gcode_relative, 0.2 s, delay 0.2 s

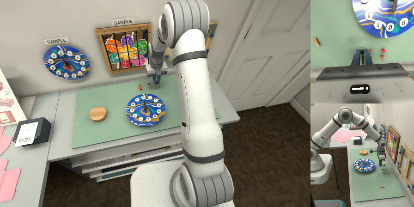R 633 58 101, 0 -1 -100, -11 99 -1, 13. Base. Head -7 53. Camera -3 141 748, 59 -7 -80, -12 -99 0

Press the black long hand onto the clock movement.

G91 G1 X-42.8 Y22.7 Z-0.8 A0.0 B0.0 C0.0 S0.0
